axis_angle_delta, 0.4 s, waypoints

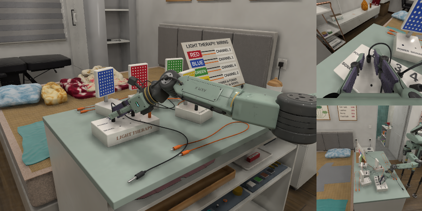R 794 519 925, 71 46 -53, 56 -83 2, 26. Base. Camera 51 897 1272, 74 -57 -36, -61 -80 1

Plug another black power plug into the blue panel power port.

position: -7.0 -3.8 6.1; rotation: -0.22 0.55 -0.80 24.0; gripper: 2.9
base: 0.0 0.0 0.0
